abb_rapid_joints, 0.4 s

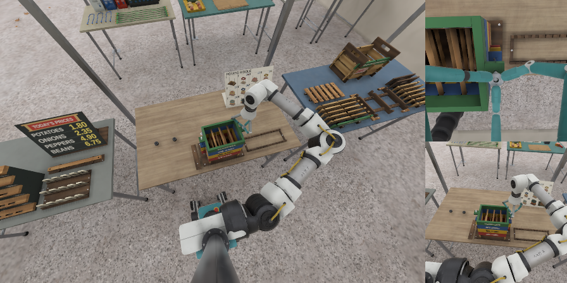R joints 123 65 -109 97 -78 96 -29, 503 -335 268, 0 0 -100, -51 -86 0, 16, tips 0 -12 166, 13 8 167, -14 8 167. Torso joints 309. Base. Camera 96 -26 1053, 42 -11 -90, -26 -97 0
MoveAbsJ [122.7,64.8,-109.1,96.7,-77.8,95.9,-28.9], vmax, fine, tool0;
g_MoveTo 16.3;
Set_thumb [0.0,-12.4,166.5];
Set_index [12.8,7.9,167.3];
Set_middle [-14.0,8.1,167.4];
Set_torso [308.6];
Set_base [0.0,0.0,0.0];

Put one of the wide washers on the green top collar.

MoveAbsJ [122.3,64.9,-109.2,96.8,-78.1,95.3,-28.9], vmax, fine, tool0;
g_MoveTo 1.5;
Set_thumb [0.0,-0.4,159.4];
Set_index [-5.1,-1.2,156.3];
Set_middle [5.0,-1.0,156.4];
Set_base [-0.1,0.0,0.0];
